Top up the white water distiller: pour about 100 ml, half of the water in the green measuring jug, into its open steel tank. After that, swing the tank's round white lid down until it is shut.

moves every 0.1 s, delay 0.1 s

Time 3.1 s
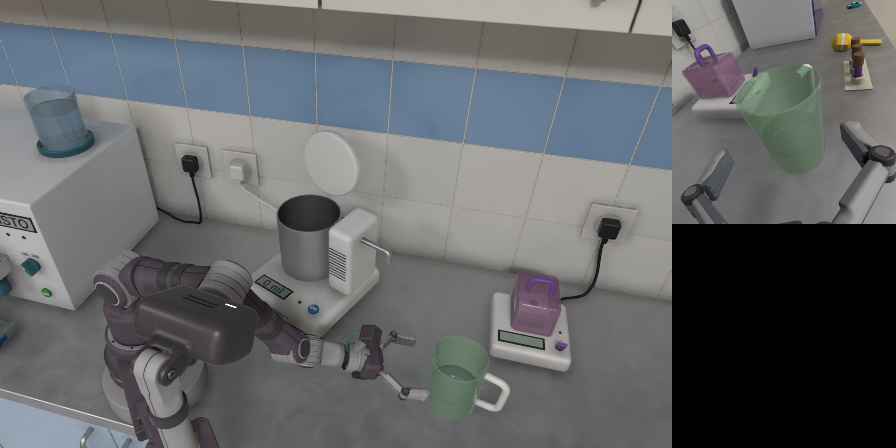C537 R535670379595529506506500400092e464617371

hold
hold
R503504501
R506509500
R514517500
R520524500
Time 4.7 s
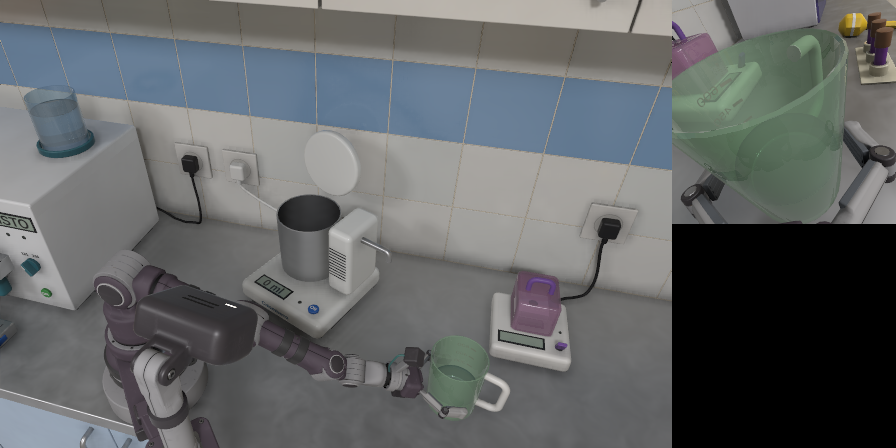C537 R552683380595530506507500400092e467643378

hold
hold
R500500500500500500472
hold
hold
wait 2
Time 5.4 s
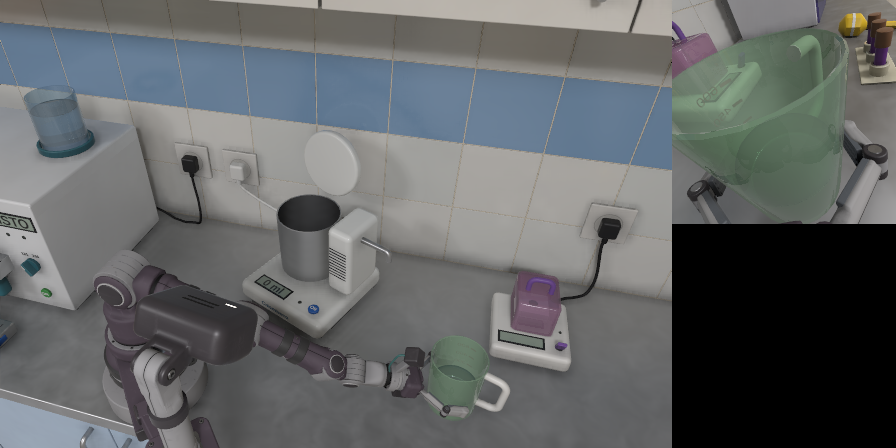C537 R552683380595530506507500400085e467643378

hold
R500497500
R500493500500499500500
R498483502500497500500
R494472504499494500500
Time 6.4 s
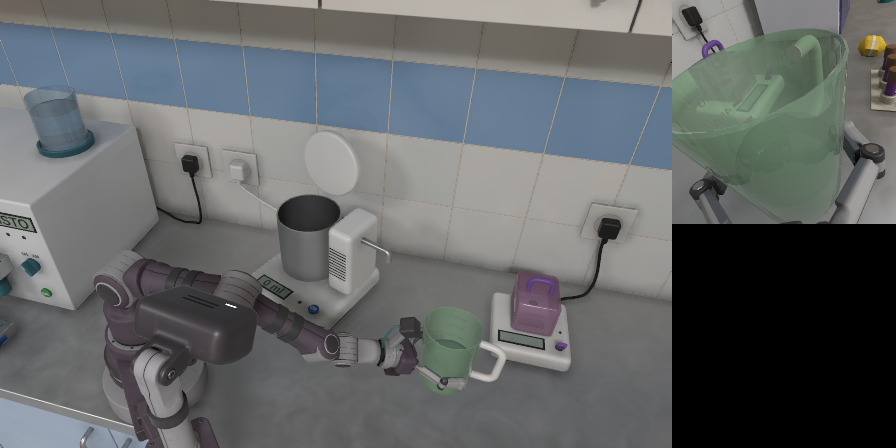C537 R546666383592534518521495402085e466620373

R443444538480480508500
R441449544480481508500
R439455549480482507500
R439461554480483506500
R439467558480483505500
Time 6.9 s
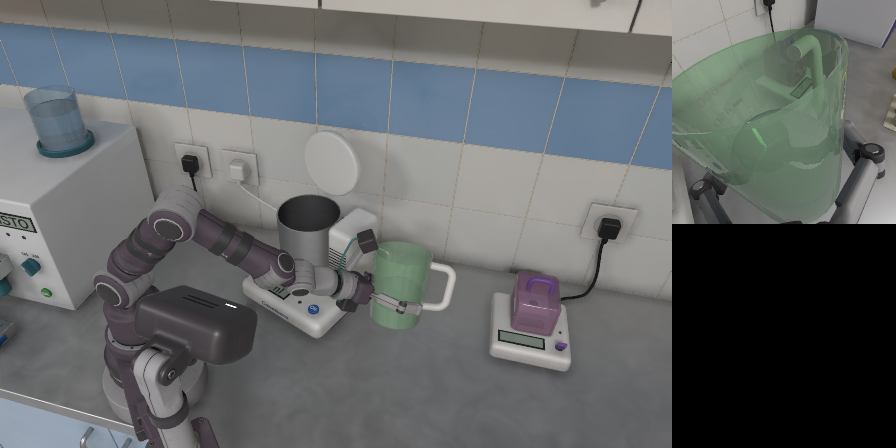C537 R524643398581550530547475415085e449591381

R440473560479483503500
R442480562478482502500
R447488558478483501500
R454495552478484501500
R464500541481486500500
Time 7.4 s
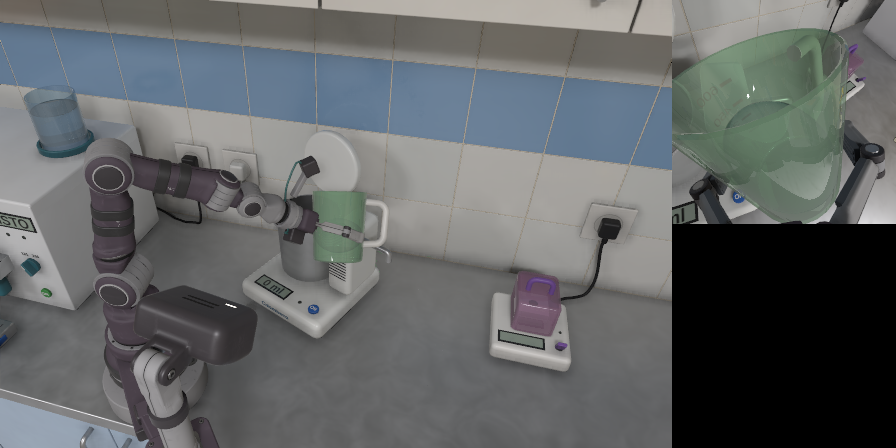C537 R501633421571562532566456438085e427582391

R475503530485489500500
R485504518491492500500
R492503510495496500500
R497501504498498500500
hold
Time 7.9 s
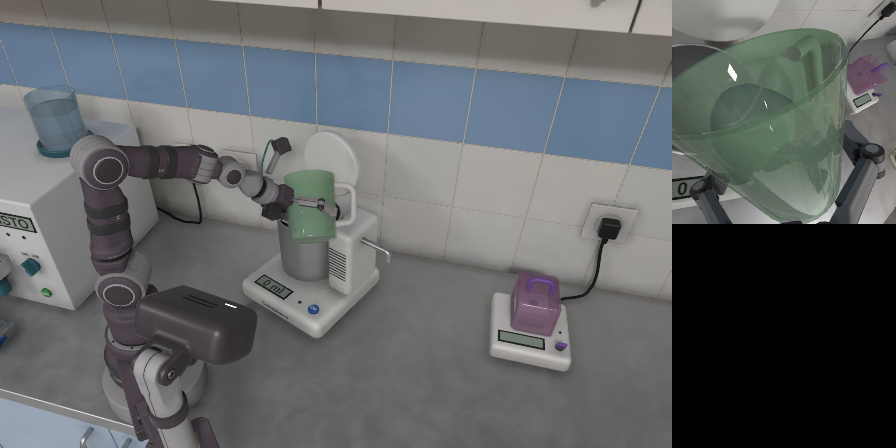C537 R491634433567568529573446458085e425582393

hold
hold
hold
hold
hold
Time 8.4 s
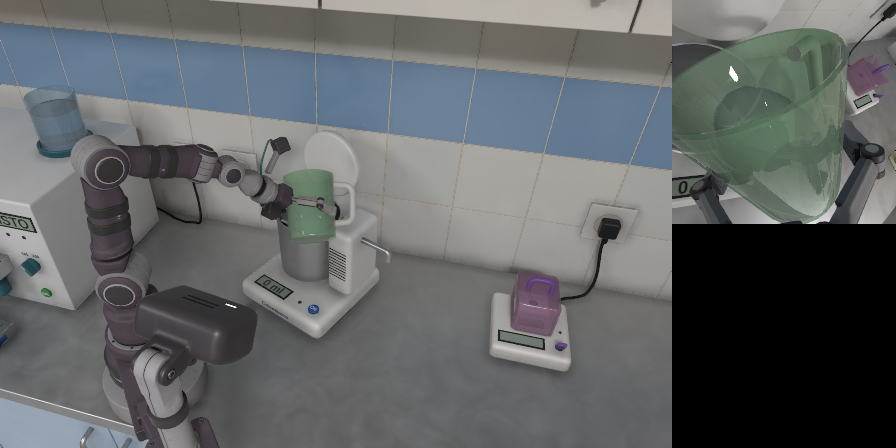C537 R491634433567568529573446459085e425582393

hold
hold
hold
hold
hold
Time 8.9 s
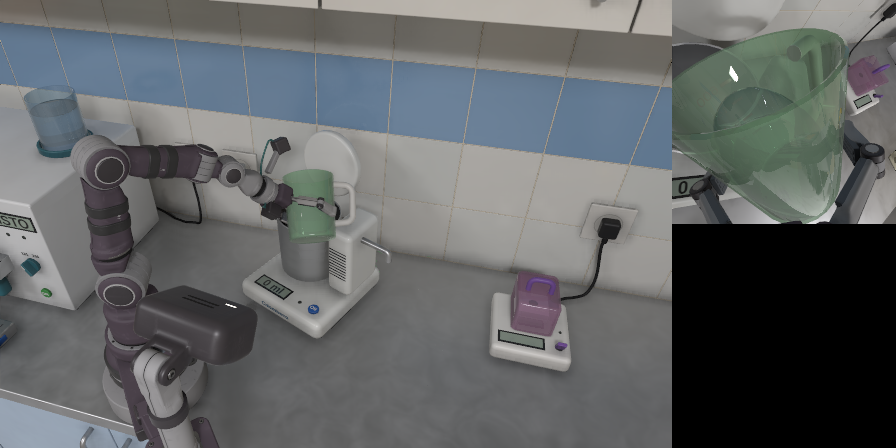C537 R491634433567568529573446459085e425582393

R499499503495500499500
R499497506490500499500
R499495509483500498500
R499494511480500498500
R499496508478500498500
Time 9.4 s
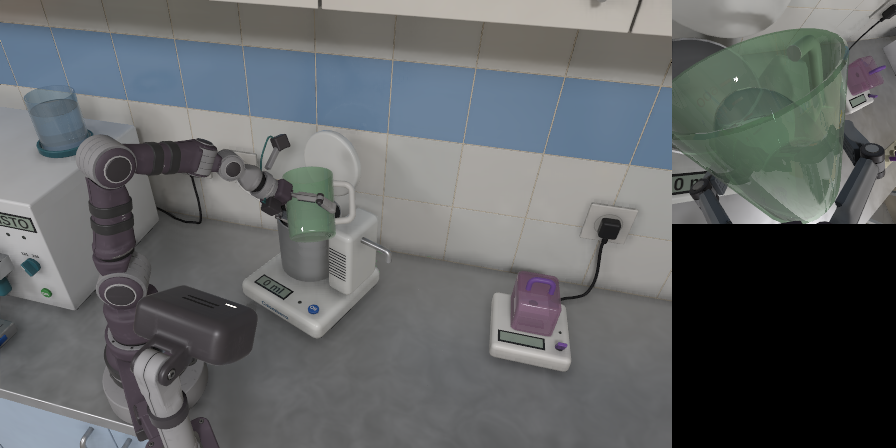C537 R491634435568570523573441464085e428583394

R499498503479500498500
R499500500483500498500
R499500499488500499500
R499499499492501499500
R499499500493501499500
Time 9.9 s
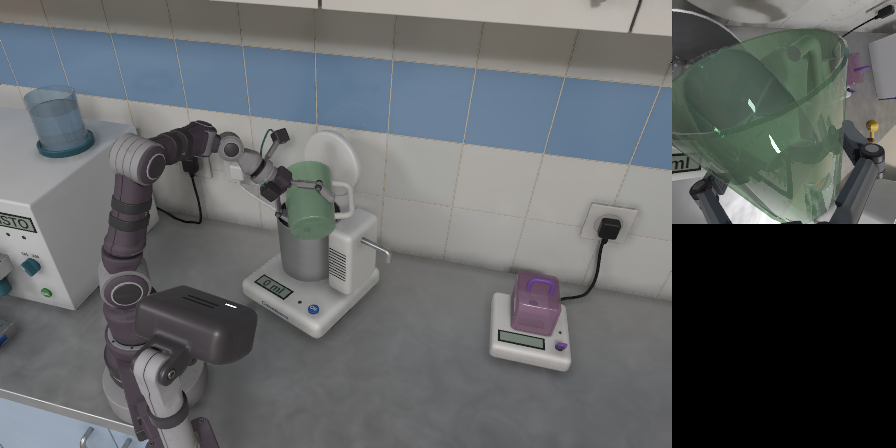C537 R490633436570572504571432481085e435585399

R500499500494500499500
R500498501494500499500
R500498501495500500500
R500498501495500500500
R500499501494500500500
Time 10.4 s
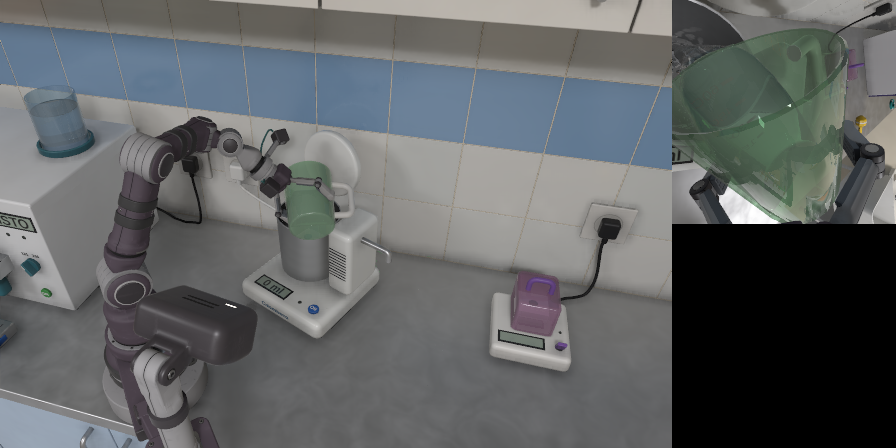C537 R490633437570571498570430487085e437586402

R500498501494500499500
R499498501494500499500
hold
R500500500500500500500
R501501499507500500500
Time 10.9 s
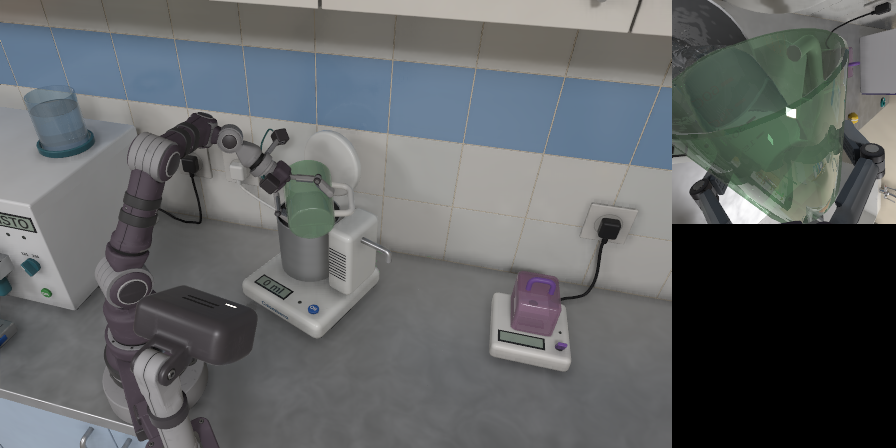C537 R490632437571570492570429492085e438588405

R501501499517500501500
R501502497526500502500
R502502493533501503500
R504502486537503504500
R511500475537507504500
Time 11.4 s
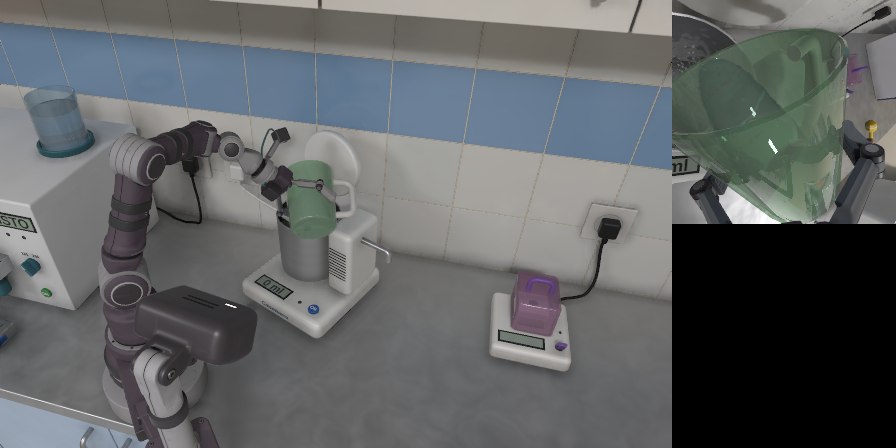C537 R491633436570571509570433476085e434584397

R520498464536510503500
R533500453533514502500
R543504444529516500500
R551511439525517498500
R556519437522517497500
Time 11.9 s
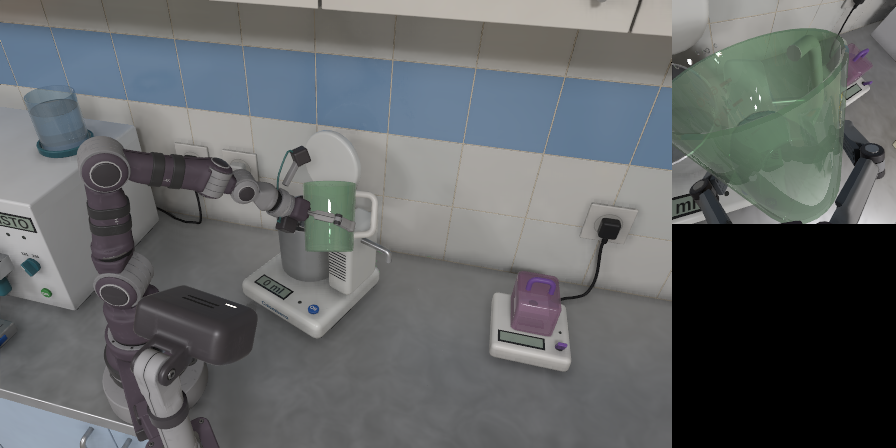C537 R501633422571563532566456439085e428582391

R559526439520516496500
R560533441520516496500
R560540446519517494500
R559546450519518493500
R558552456520519492500
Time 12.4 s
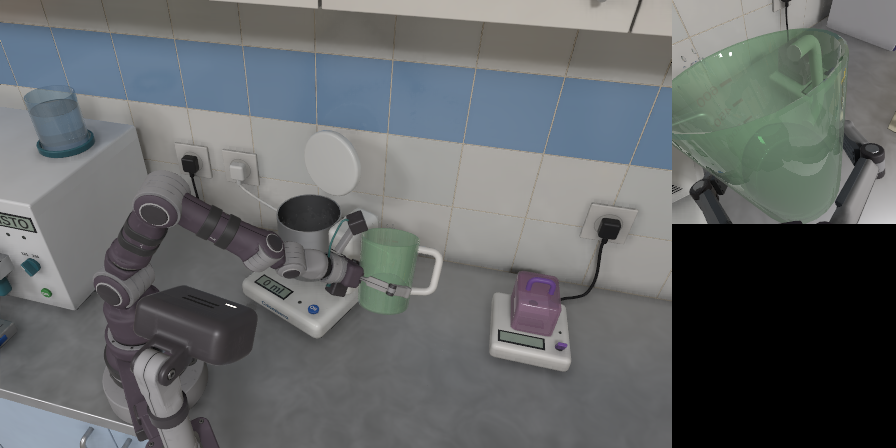C537 R524643398581550532548476416085e449591381

R556557461520520491500
R550563468518521491500
R543566475514521492500
R532565483509519495500
R521559489505516497500
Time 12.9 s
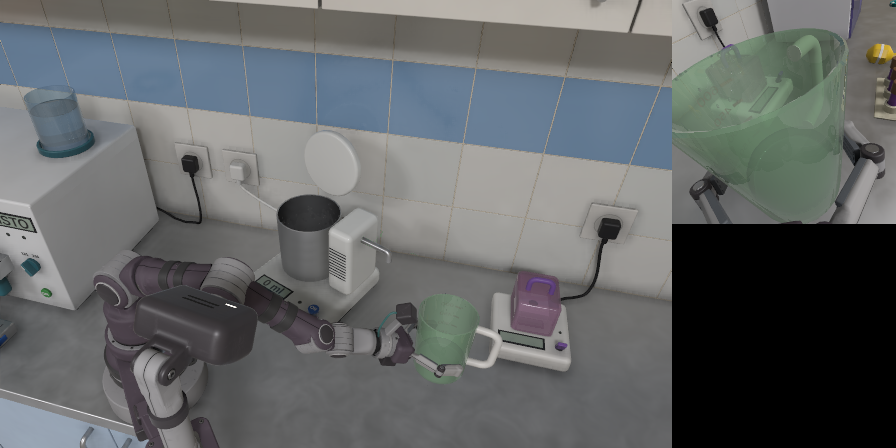C537 R546665383593533519522496402085e466620373

R511546495
R504531498501506500500
R501517500
R500508501
hold
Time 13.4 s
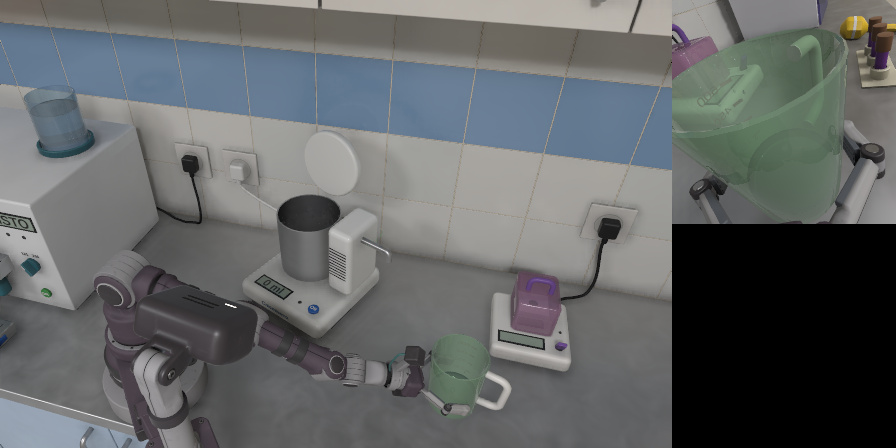C537 R552682380595530507507500400085e467642378

hold
hold
hold
hold
hold
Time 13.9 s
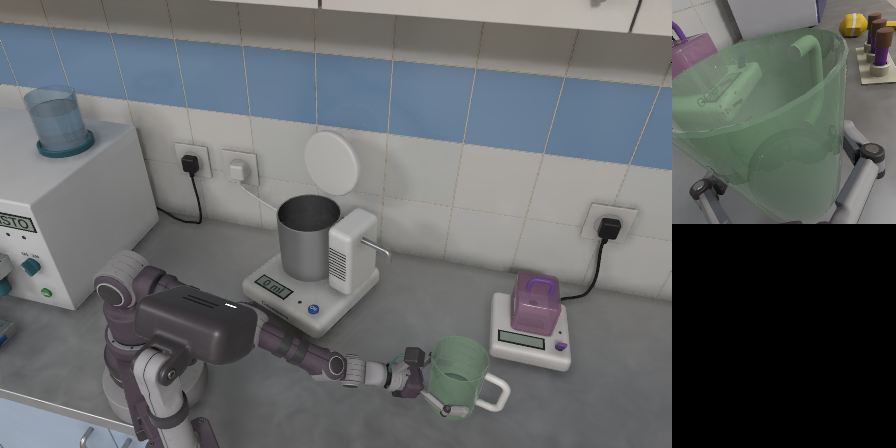C537 R552683380595530507507500400085e467643378

R500501501
hold
hold
hold
hold
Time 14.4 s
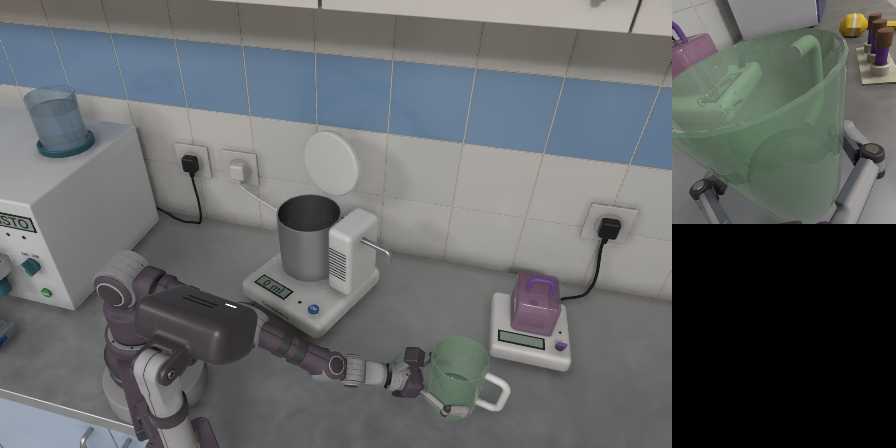C537 R552683380595530507507500400085e467643378

hold
hold
hold
hold
hold
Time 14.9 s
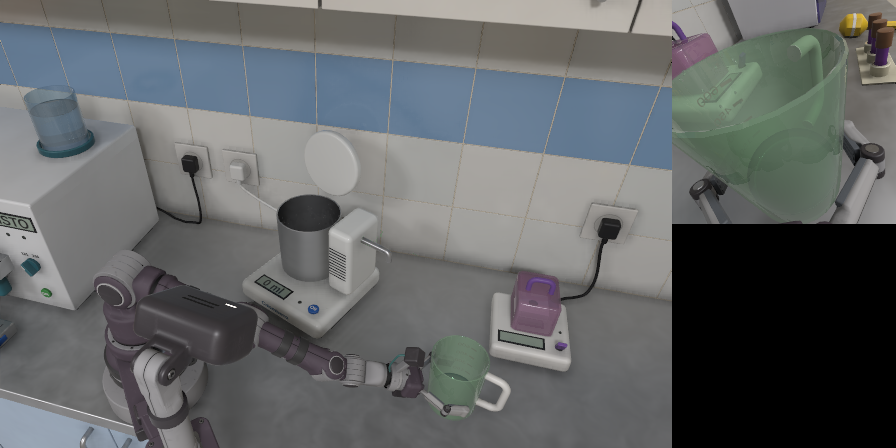C537 R552683380595530507507500400085e467643378

hold
hold
hold
hold
hold
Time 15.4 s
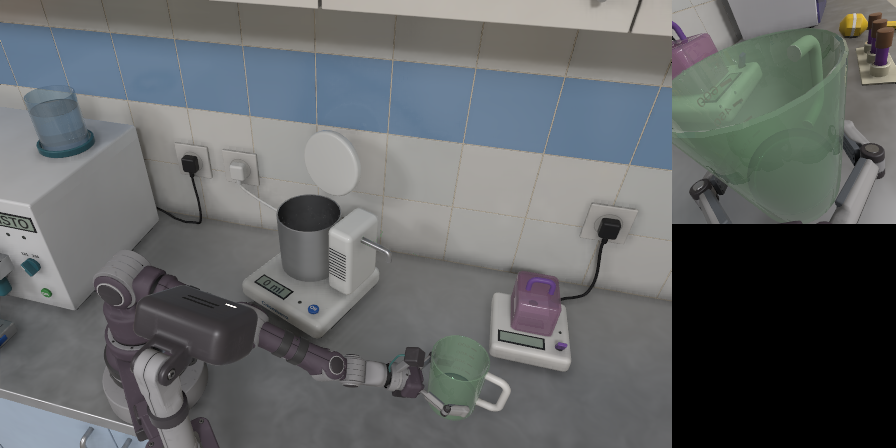C537 R552683380595530507507500400085e467643378

hold
hold
hold
hold
hold
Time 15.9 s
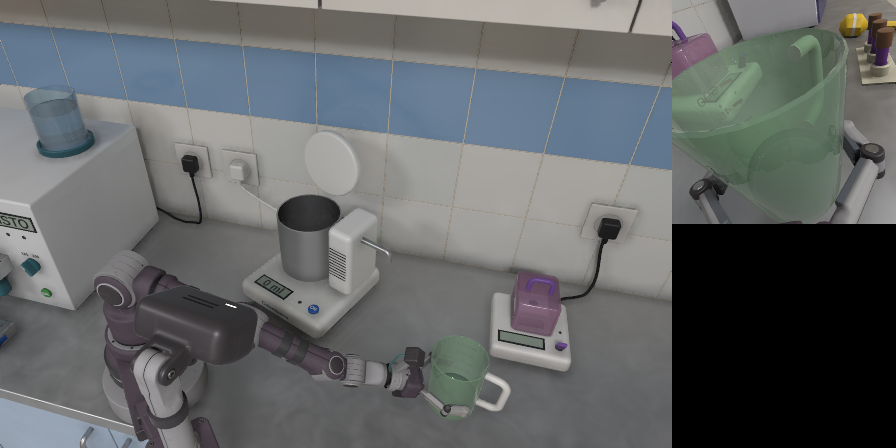C537 R552683380595530507507500400085e467643378

hold
hold
hold
hold
hold
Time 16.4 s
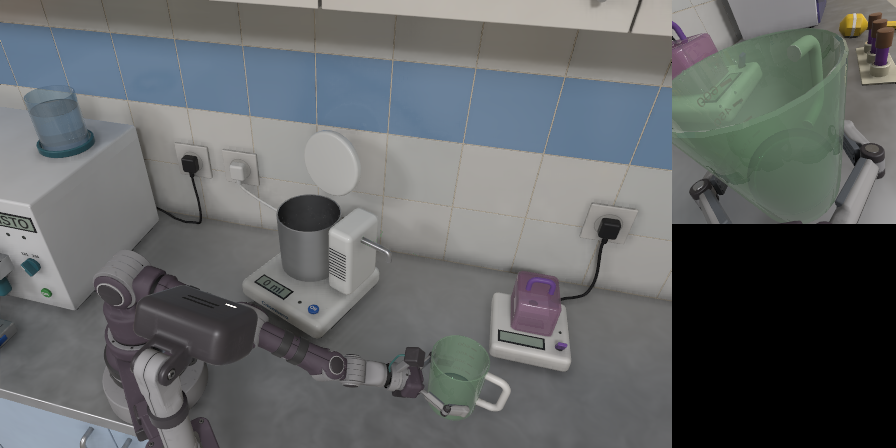C537 R552683380595530507507500400085e467643378

hold
hold
hold
hold
hold
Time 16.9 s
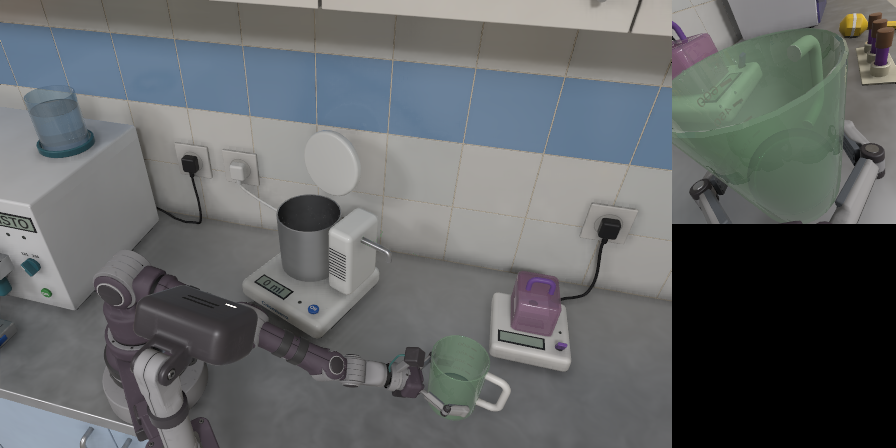C537 R552683380595530507507500400085e467643378

hold
hold
hold
hold
hold
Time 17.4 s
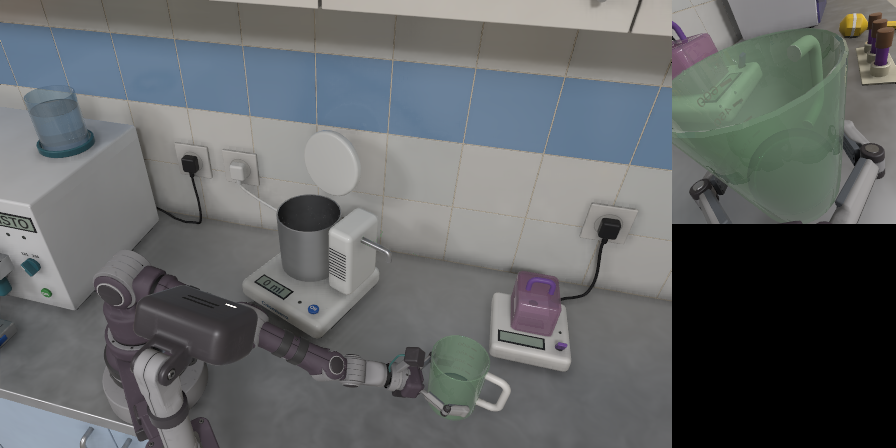C537 R552683380595530507507500400085e467643378

hold
hold
hold
hold
hold
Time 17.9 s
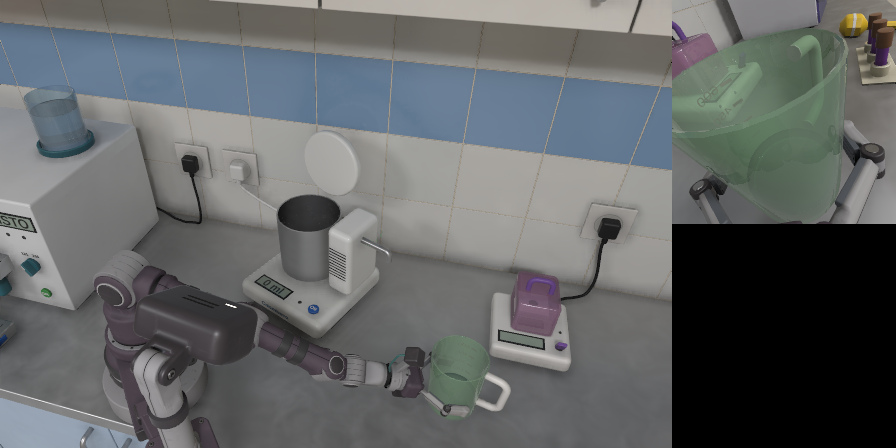C537 R552683380595530507507500400085e467643378

hold
hold
hold
hold
hold
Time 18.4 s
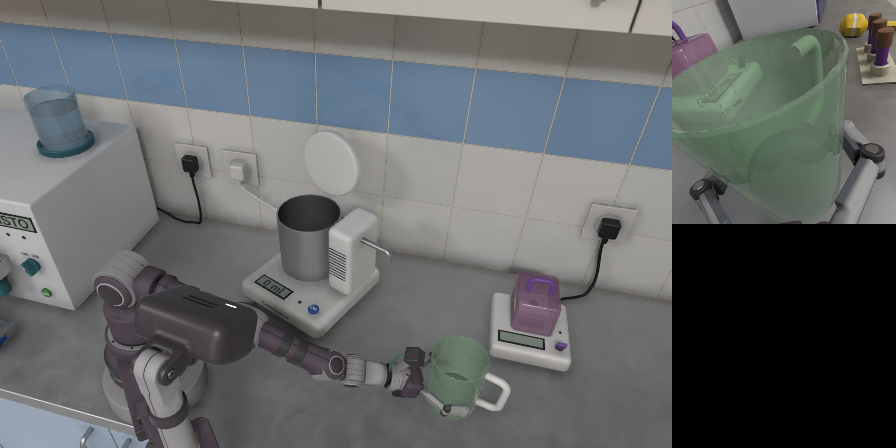C537 R552683380595530507507500400085e467643378

hold
hold
hold
hold
hold
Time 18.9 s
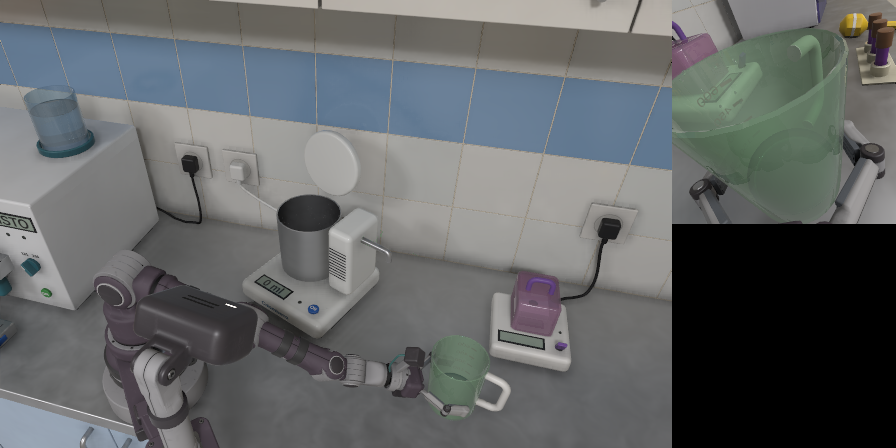C537 R552683380595530507507500400085e467643378

hold
hold
hold
hold
hold
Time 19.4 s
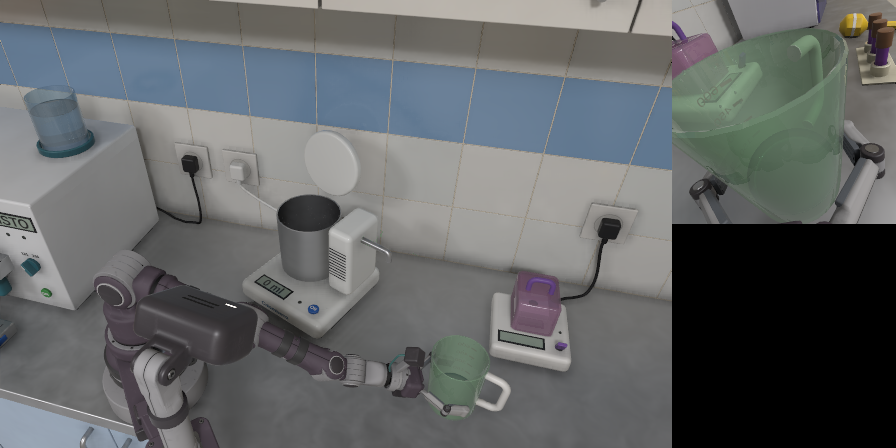C537 R552683380595530507507500400085e467643378

hold
hold
hold
hold
hold
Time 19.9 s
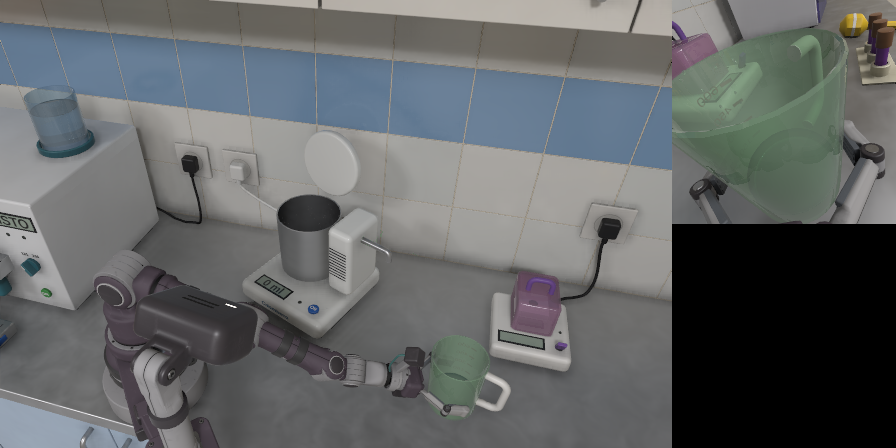C537 R552683380595530507507500400085e467643378

hold
hold
hold
hold
hold
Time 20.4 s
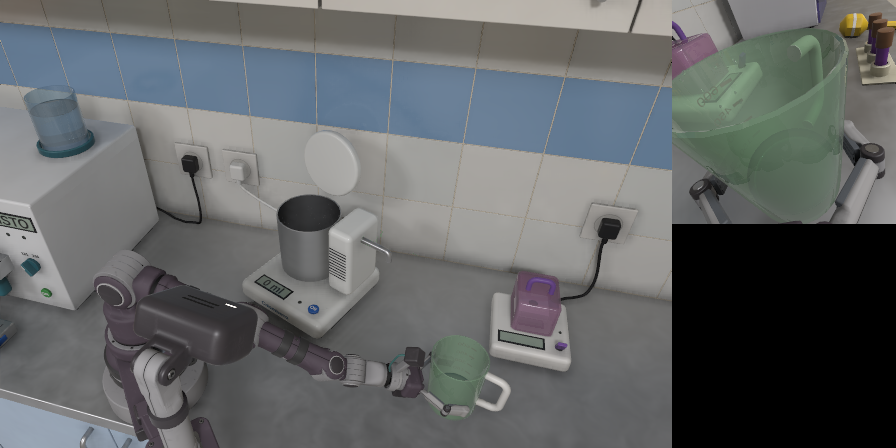C537 R552683380595530507507500400085e467643378

hold
hold
hold
hold
hold
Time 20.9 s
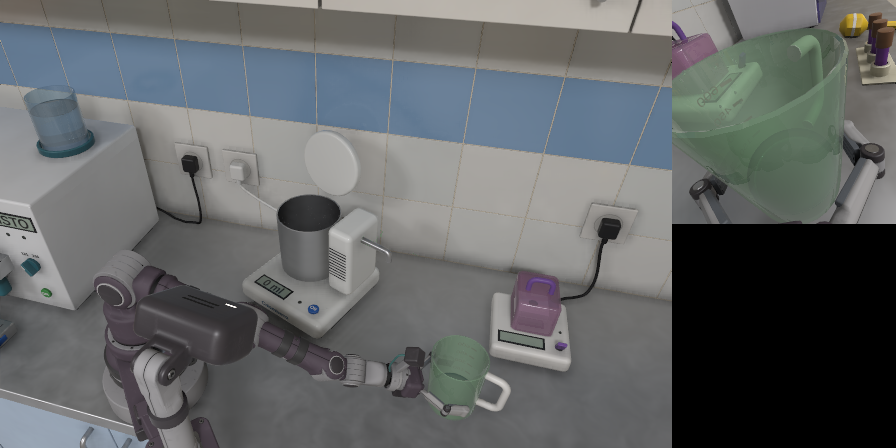C537 R552683380595530507507500400085e467643378

hold
hold
hold
hold
hold
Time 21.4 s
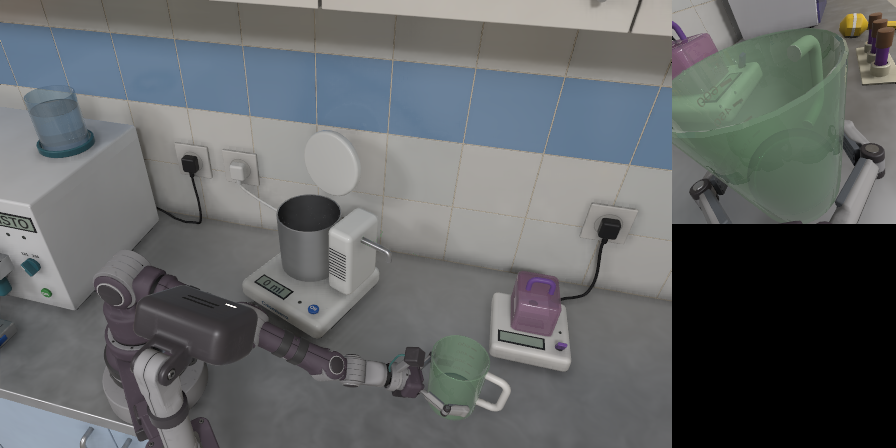C537 R552683380595530507507500400085e467643378

hold
hold
hold
hold
hold
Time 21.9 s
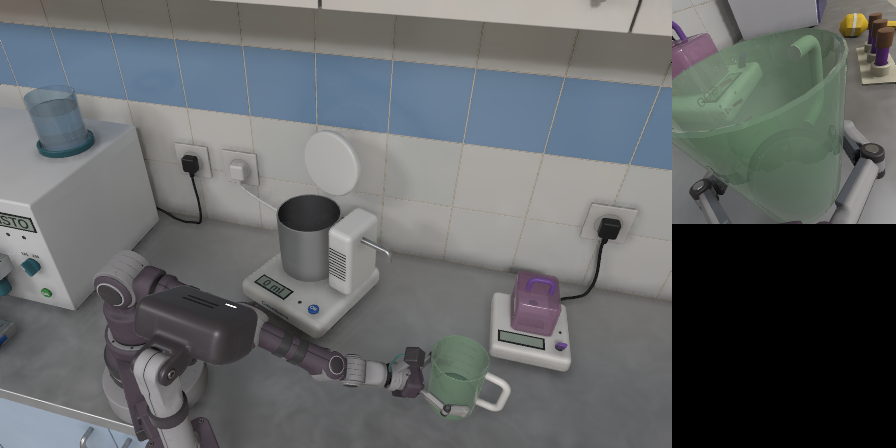C537 R552683380595530507507500400085e467643378

hold
hold
hold
hold
hold
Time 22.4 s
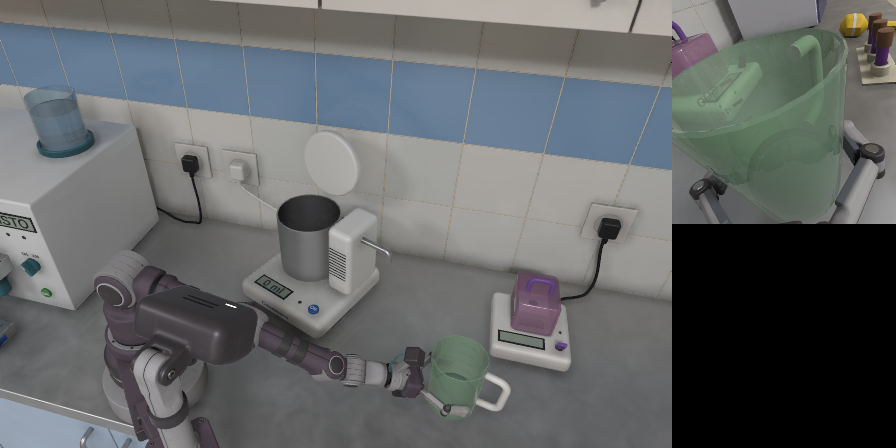C537 R552683380595530507507500400085e467643378

hold
hold
hold
hold
R500501500500500500510
